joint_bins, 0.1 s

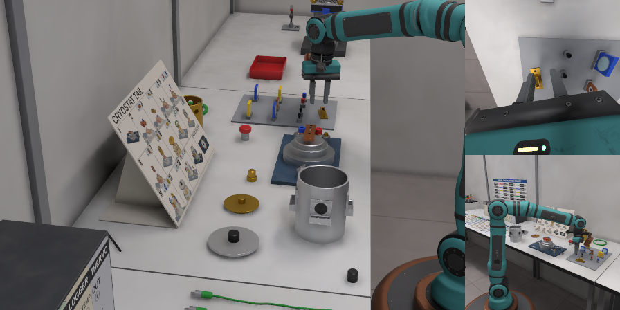R joints 61 0 106 0 73 34, 347 -516 67, 0 0 -100, 100 -10 0, 31. Camera 953 1374 827, -16 -89 -44, -99 17 1

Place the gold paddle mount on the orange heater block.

131 129 125 128 129 129 72
